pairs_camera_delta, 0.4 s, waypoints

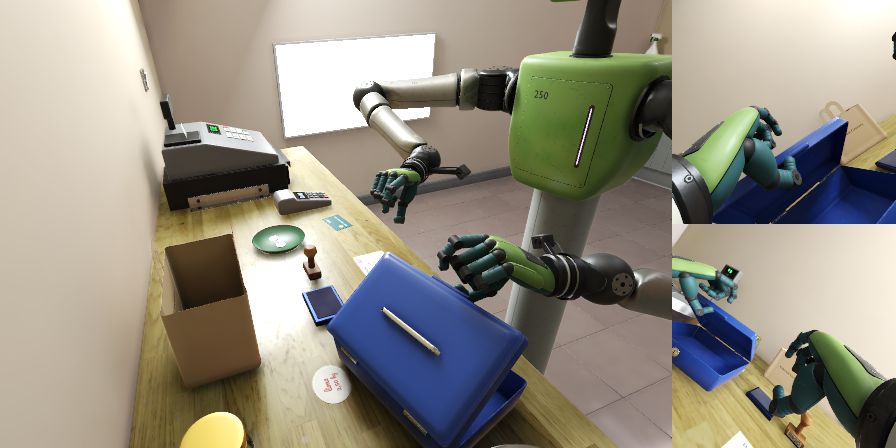R 111 -13 759, -37 90 -23, -42 -38 -82, 32, tips 16 15 109, 16 81 116, 6 44 75, -10 41 66, -21 39 60. L 157 85 539, -86 47 21, 51 74 43, 24, tips 20 -20 105, 16 -74 108, 6 -44 74, -10 -40 66, -22 -39 60. Camera 513, -5 -88 -48

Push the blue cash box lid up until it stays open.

R: position x=-85 y=-20 z=+52 rotation rx=+10.2 ry=+6.4 rz=-5.4 grip=-13 thumb thumb_x=+1 thumb_y=+8 thumb_z=-3 index index_x=+2 index_y=-11 index_z=-8 middle middle_x=+0 middle_y=+0 middle_z=+0 ring ring_x=+0 ring_y=+0 ring_z=+0 little little_x=+0 little_y=+0 little_z=+0 | L: position x=-58 y=-23 z=-58 rotation rx=+0.3 ry=+2.6 rz=-5.7 grip=-1 thumb thumb_x=-1 thumb_y=+1 thumb_z=+0 index index_x=+0 index_y=+0 index_z=+0 middle middle_x=+0 middle_y=+0 middle_z=-1 ring ring_x=+0 ring_y=+0 ring_z=+0 little little_x=+0 little_y=+0 little_z=-1
